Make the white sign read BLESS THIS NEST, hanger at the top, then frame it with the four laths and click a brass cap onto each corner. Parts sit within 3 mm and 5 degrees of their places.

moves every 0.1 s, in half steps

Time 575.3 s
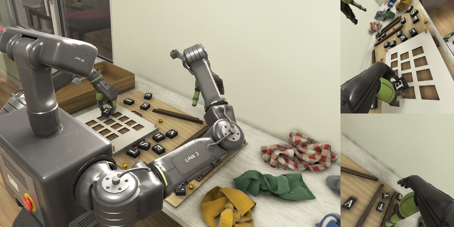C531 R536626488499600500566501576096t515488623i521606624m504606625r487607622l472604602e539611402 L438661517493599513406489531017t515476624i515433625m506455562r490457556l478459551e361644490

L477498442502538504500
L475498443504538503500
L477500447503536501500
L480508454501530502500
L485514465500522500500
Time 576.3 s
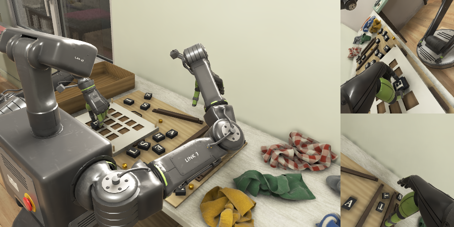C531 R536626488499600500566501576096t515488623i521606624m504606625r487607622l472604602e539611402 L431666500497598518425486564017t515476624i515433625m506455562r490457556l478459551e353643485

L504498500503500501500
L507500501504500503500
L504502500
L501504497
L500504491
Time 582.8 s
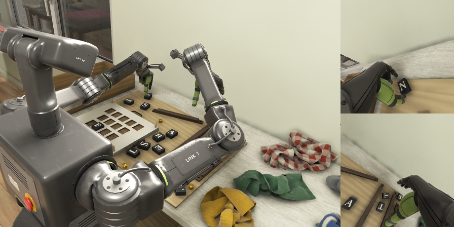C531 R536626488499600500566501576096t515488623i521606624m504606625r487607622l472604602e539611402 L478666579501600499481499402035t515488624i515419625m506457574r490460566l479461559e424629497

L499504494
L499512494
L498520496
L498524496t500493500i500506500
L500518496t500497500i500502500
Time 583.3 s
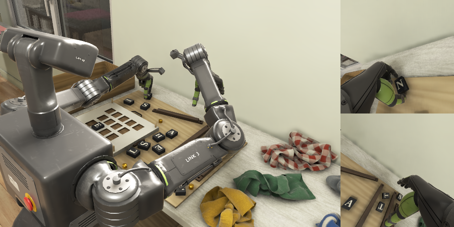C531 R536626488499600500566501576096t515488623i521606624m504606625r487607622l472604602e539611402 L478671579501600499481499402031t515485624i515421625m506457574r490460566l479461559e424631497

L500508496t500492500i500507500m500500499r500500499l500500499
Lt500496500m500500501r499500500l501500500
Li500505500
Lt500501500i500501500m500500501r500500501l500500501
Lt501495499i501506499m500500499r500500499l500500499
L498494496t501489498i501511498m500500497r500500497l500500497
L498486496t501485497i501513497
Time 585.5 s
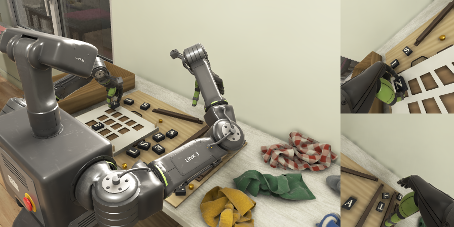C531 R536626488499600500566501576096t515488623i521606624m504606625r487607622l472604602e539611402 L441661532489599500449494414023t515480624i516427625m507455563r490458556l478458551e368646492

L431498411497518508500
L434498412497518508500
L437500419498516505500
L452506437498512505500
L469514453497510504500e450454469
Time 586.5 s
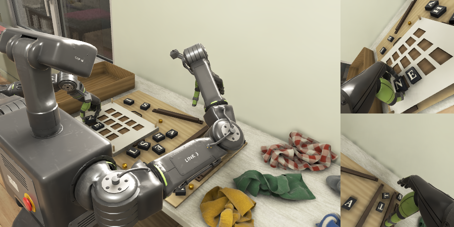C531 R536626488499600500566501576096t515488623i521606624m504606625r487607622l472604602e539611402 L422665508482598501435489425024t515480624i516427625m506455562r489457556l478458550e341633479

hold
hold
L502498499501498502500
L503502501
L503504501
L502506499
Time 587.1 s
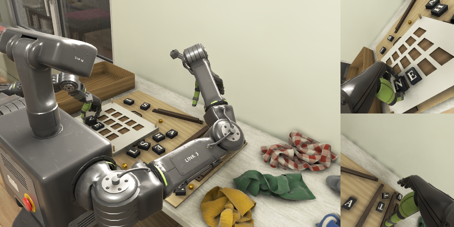C531 R536626488499600500566501576096t515488623i521606624m504606625r487607622l472604602e539611402 L422666508481598501436489424024t515480624i516427625m506455562r489457556l478458550e341633480

L506506499
L513504498
L510502497502500495500
L503500496500500487500e479508479
L496502497499500480500t502489498i501511498
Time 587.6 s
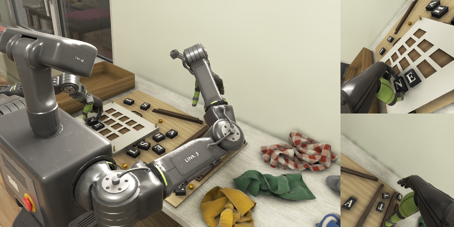C531 R536626488499600500566501576096t515488623i521606624m504606625r487607622l472604602e539611402 L424667509486599502435492424024t515480624i516427625m506455562r489457556l478458550e341634479

L492504497499500479500t500496500i500504500
L490504498499500480500t500501500i500499500
L493502499500500487500t500503500i500497500
Lt500503500
hold
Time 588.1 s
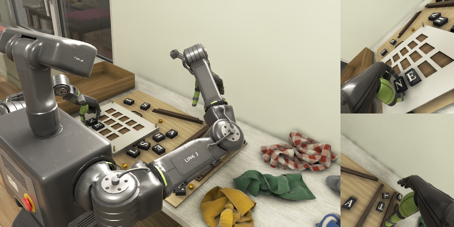C531 R536626488499600500566501576096t515488623i521606624m504606625r487607622l472604602e539611402 L423669509500600501435501424028t515483624i515424625m506455562r489457556l478458550e338647469

Li500499500m500501502r500501502l500501501
Lm500501504r500502502l501502502
Lr500502502
L499492498r500500502
L499484498l500500501
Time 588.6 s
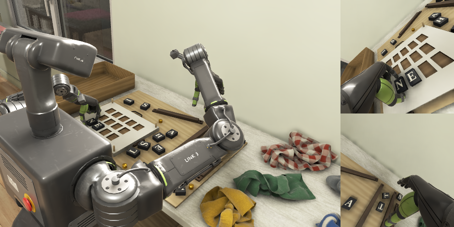C531 R536626488499600500566501576096t515488623i521606624m504606625r487607622l472604602e539611402 L422668509500600501435501424029t515484624i515424625m506456566r490458558l478460552e338647469

L504472500i500499500m500500503r500500502l500500502
L512458506497498499500m500501505r500502503l500499504
L519460513t501504500i500495500m500500506r500502504l500500503
L527478520498496496500m500500505l500500503
L531494523497496495500t500503500r500501503e502434528
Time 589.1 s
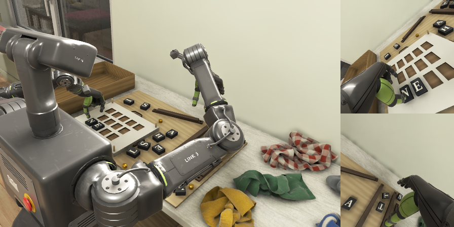C531 R536626488499600500566501576096t515488623i521606624m504606625r487607622l472604602e539611402 L427661513502600499437500423034t515487624i515419625m506456573r490460563l478460557e339637476

L531498523496496495500r500500502l501500502e507436528
L529498524497496495500r500500502e518472524
L534496528497494495500e539534526
L554498543497492493500r500500502l500501501e573582536
L574498558493490490500e600590543
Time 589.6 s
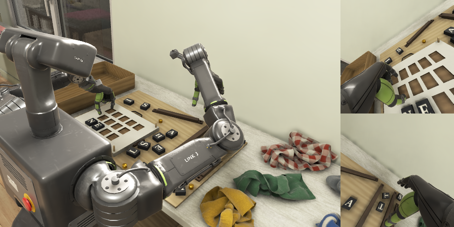C531 R536626488499600500566501576096t515488623i521606624m504606625r487607622l472604602e539611402 L439661522508600495441500419035t515488624i515419625m506456574r490460566l478460559e348637485

L585498566493490490500
L587496567495490489500l501500501
L585494566494488487500
L581496568494488487500
L582498569496488487500
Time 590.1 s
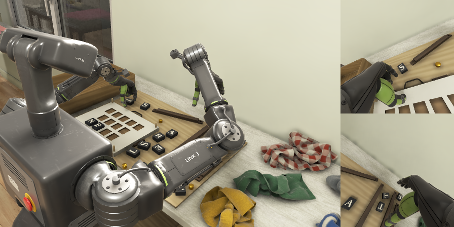C531 R536626488499600500566501575096t515488623i521606624m504606625r487607622l472604602e539611402 L462661541519598488450499414035t515488624i515419625m506456574r490460567l479461560e378648494

L581500568496486487500
L567506557497488488500
L548514541498492492500
L524518522
L505514506501498497500
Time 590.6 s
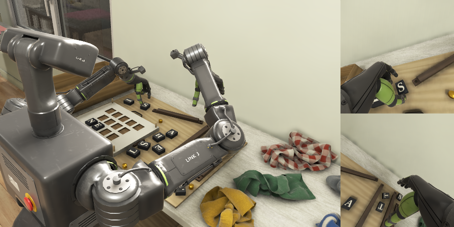C531 R536626488499600500566501575096t515488623i521606624m504606625r487607622l472604602e539611402 L476664553526596486456499410035t515488624i515419625m506456574r490460567l479461560e396648496

L497508499
hold
L499498498
hold
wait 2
L499506498
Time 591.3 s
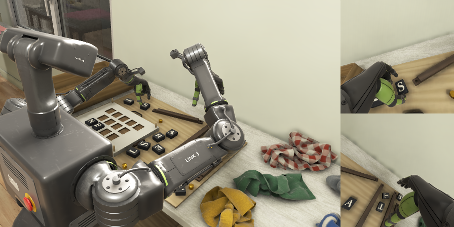C531 R536626488499600500566501576096t515488623i521606624m504606625r487607622l472604602e539611402 L476665553527595487456500410035t515488624i515419625m506456574r490460567l479461560e395649496

L498514501500498500500
L500522500
L501526497t500494500i500506500
L501522497t500498500i500502500
L499510498500500500500t500493500i500506500m500500499r500499498l500500499
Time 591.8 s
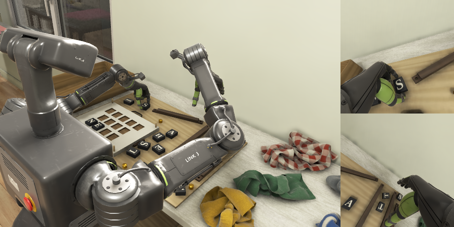C531 R536626488499600500566501576096t515488623i521606624m504606625r487607622l472604602e539611402 L476672553527595486457499410030t515484624i515422625m506456574r490460567l479461560e394652495

Lt500496500i500505500m500500501r500500499l500501500
Ll500501500
Lt500496500i500504500m500500501
Lt500497500
L501496497t501492499i501508499m500500497r500499498l500499498
L501486497t501487497i501513497r500500497l501500497
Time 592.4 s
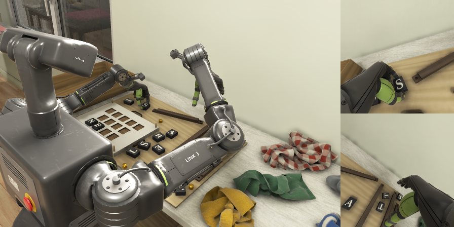C531 R536626488499600500566501576096t515488623i521606624m504606625r487607622l472604602e539611402 L476672553527595486457499410024t515480625i515427625m506456573r490460565l478461559e394652495

L500474496t501486497m500500497l501499497
L497456493t501485497i502515497m500500497r500500497l501499497
L492446484501502502500m500500497r500500497
L474456455500506504500i502514497m500500497l500500498
L455472424499510507500m500500497r500500497l500500498
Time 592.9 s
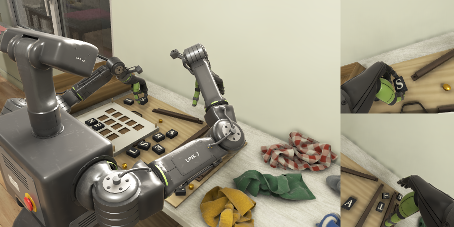C531 R536626488499600500566501576096t515488623i521606624m504606625r487607622l472604602e539611402 L472662547524596486454498411023t515480624i516427625m507456568r490460561l479460555e392649496

L444488407497512508500
L443494403497512508500m500500497r500499497l500499498e427504486
L444498401498514510500e427496486
L444498401498514510500m500500497l500499498
L443498403498512510500
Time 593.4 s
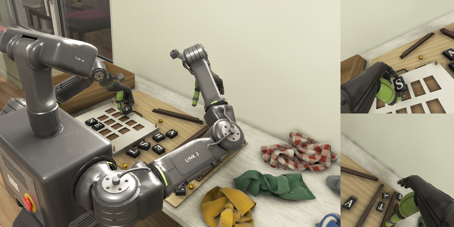C531 R536626488499600500566501576096t515488623i521606624m504606625r487607622l472604602e539611402 L456661521515597483445494417023t515480624i516427625m507456564r490459557l478459552e372650492

L443498403498512510500m500499498r500499499l500499499
L444498401498514510500
L445502404500514509500
L451508417499512507500r500499499
L461514432499508507500
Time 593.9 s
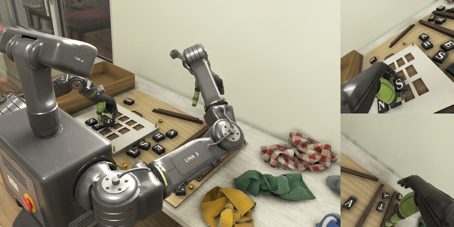C531 R536626488499600500566501576096t515488623i521606624m504606625r487607622l472604602e539611402 L442662497505598483437490423024t515480624i516427625m507455563r490458556l478458551e355644486

L477516458498506505500
L492514484
L498508496
hold
hold
hold
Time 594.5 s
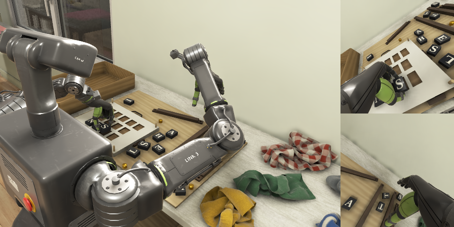C531 R536626488499600500566501576096t515488623i521606624m504606625r487607622l472604602e539611402 L440665494503598482435488425024t515480624i516427625m507455563r490458556l478458551e350642484

hold
hold
L502498499
hold
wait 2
L499506498502498499500
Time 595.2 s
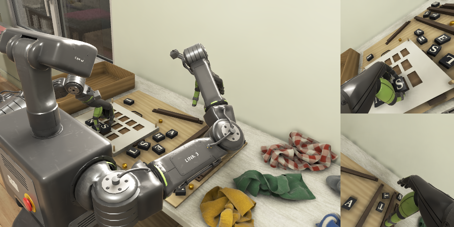C531 R536626488499600500566501576096t515488623i521606624m504606625r487607622l472604602e539611402 L440665494503598482435488425024t515480624i516427625m507455563r490458556l478458551e351643484

L498514496
L505512496
L511504499501498497500
L506504499500498487500
L496504497499500479500t501489498i500510498r500499500
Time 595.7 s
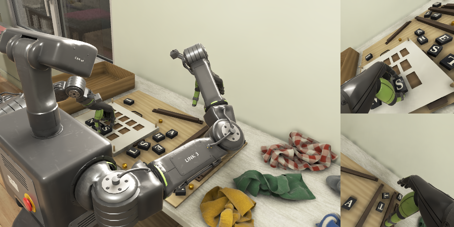C531 R536626488499600500566501576096t515488623i521606624m504606625r487607622l472604602e539611402 L441668494508598482436491424024t515481624i516428625m507455563r490458556l478458551e348643482

L492504497500500476500t501495500i500502500e444482458
L492502497499500479500t501500500i500498500r500501500
L495502498498500487500t500502500i501496500r500501500
Lt500502500
Li500498500
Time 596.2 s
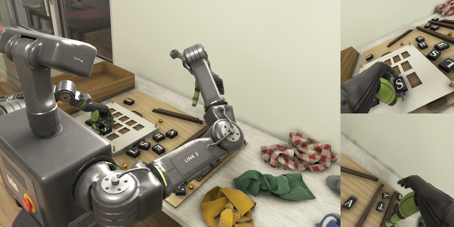C531 R536626487499600500566501575096t515488623i521606624m504606625r487607622l472604602e539611402 L440669494522596481435500424027t516482624i516424625m507455563r490458556l478458551e340642474

Lt499502500
R500498496 L498498496
R507496483 L498490496t499502500
R518498465 L503478496
R533498440 L512464497503504501500t500501500m500501505r500502502l500500502
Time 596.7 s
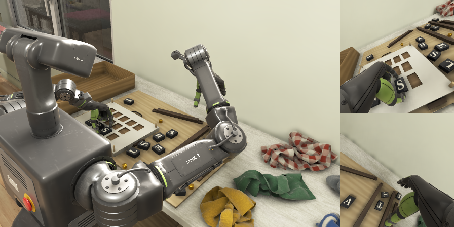C531 R538626484499600500566501575096t515488623i521606624m504606625r487607622l472604602e542611399 L440667494522596481435500424030t515484624i515423625m507455563r490458556l478458551e340641475

R542498426 L521458497504506503500t500504500i500496500m500502507r500501506l500501503
R536498436 L530470499504506503500m500502508r500501505l500501503
R522498454 L538488500504508503500m500500506l501502506
R517498465 L542496500504510505500m500499504r500500502
R518498467 L542498500504512505500r500500502
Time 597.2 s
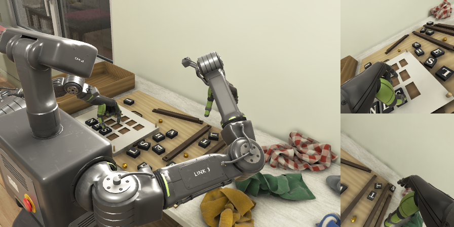C531 R546626470499600500566501576096t515488623i521606624m504606625r487607622l472604602e550614386 L448661494518597483430500429035t515488624i515420625m507457573r491460562l479460558e350640484

R520498464e514510473 L544496499504512505500m500500502
R528496447e518514458 L563496497507516505500r500500502l500500501
R542498425 L592496498512524507500
R552498413 L609496497513528509500r500500502
R551498411 L611496496515528508500
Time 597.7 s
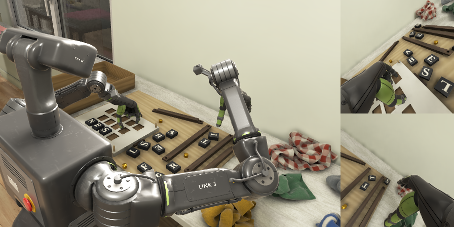C531 R556626454499600500566500575096t515488623i521606624m504606625r487607622l472604602e555617371 L468661495508599488418500443035t515488624i515420625m507457574r491460565l478461559e378651493

R548498410 L609496497515528508500
R546496411 L608496499514528507500
R546498411 L608498499515530504500
R547498413 L606498500517528503500
R549498412 L604498499517528503500
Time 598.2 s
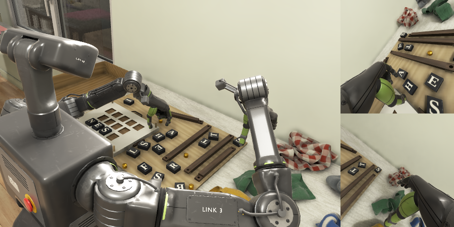C531 R569626430499600500566500576096t515488623i521606624m504606625r487607622l472604602e557619347 L498661495499600501405500467035t515488624i515420625m507457574r491460565l478461559e409649495

R547498413 L604498499517528503500
R542496420 L605500501516528501500
R537496429 L607498502515528499500
R528496447 L605500501515528499500
R516498468 L603500502517528499500
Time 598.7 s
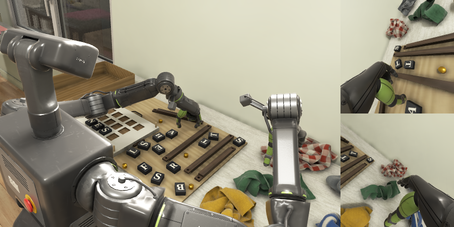C531 R581626410499600500566500576096t515488623i521606624m504606625r487607622l472604602e554618328 L528661495498599516400499494035t515488624i515420625m507457574r491460565l478461559e434640489

R506496484 L604500504516528497500
L603500502515528495500e582448450
L582506501511522495500e564452454
L553516504509516496500e544466466
L524522504e520486482
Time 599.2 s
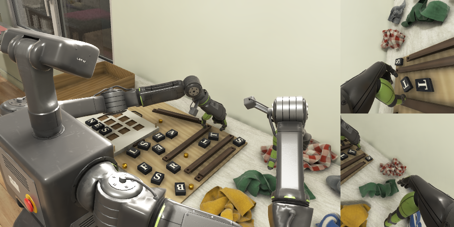C531 R582626408499600500566501575096t515488623i521606624m504606625r487607622l472604602e553618327 L552663496504596529401499517035t515488624i515419625m507457574r491460565l478461559e454628477

L506516504e504498494
R496498502 L498510501
L496504502499500498500
hold
hold
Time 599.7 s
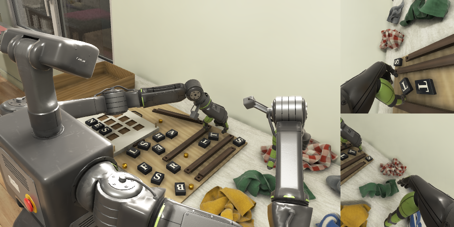C531 R582626408499600500566501576096t515488623i521606624m504606625r487607622l472604602e553618327 L554665496505596529402500518035t515488624i515420625m507457574r491460565l478461559e454628476

hold
hold
R496496500 L496498500
R494494501 L494498501
hold
R496496500
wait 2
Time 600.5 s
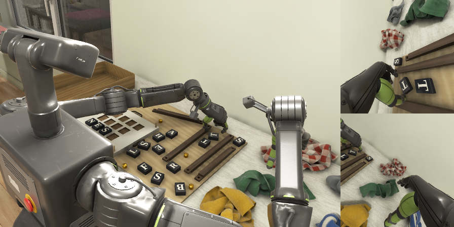C531 R582625408499600500566501576096t515488623i521606624m504606625r487607622l472604602e553618327 L553666496505596529402500518035t515488624i515420625m507457574r491460565l478461559e453628477

L496504502
L496512502500498500500e502498499
L496522502e503496501
L496524502t500494500i499506500e501496502
L496518500t501498500i500502500e498500501
